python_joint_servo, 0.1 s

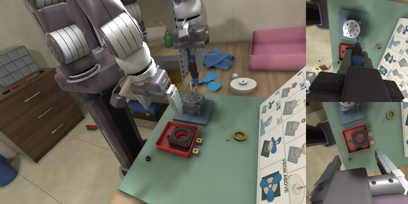R joints 18 9 36 105 26 35 -124, 380 -232 214, 3 26 -97, 99 -10 1, 94. L joints -34 26 24 81 0 49 121, 428 -58 245, 0 0 -100, 100 -6 0, 29. Torso joints 799. Base. Camera 584 -545 497, -49 66 -57, 87 43 -24
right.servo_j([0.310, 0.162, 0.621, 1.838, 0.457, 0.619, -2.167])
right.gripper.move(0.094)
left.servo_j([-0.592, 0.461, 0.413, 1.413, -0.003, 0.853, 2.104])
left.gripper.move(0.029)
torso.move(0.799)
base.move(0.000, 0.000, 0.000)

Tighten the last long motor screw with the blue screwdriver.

right.servo_j([0.310, 0.163, 0.620, 1.837, 0.456, 0.620, -2.166])
left.servo_j([-0.594, 0.454, 0.421, 1.425, -0.003, 0.840, 1.599])
left.gripper.move(0.000)
